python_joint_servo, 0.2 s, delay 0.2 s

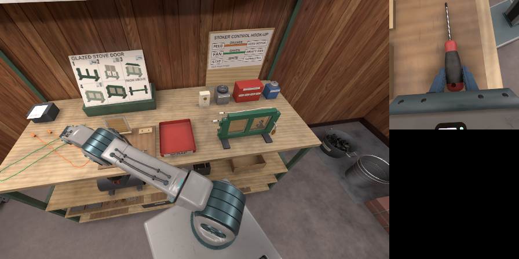R joints -38 77 -10 45 -8 83 -34, 598 285 24, -17 -48 -86, -94 34 0, 33. Torso joints 590. Base. Head -28 50. Camera -8 114 777, 57 -30 -77, -47 -88 0
arm.servo_j([-0.663, 1.345, -0.180, 0.791, -0.134, 1.441, -0.596])
arm.gripper.move(0.033)
torso.move(0.590)
base.move(0.000, 0.000, 0.000)
head.move(-0.489, 0.872)

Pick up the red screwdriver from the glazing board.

arm.servo_j([-0.653, 1.270, -0.158, 0.889, -0.118, 1.368, -0.617])
arm.gripper.move(0.023)
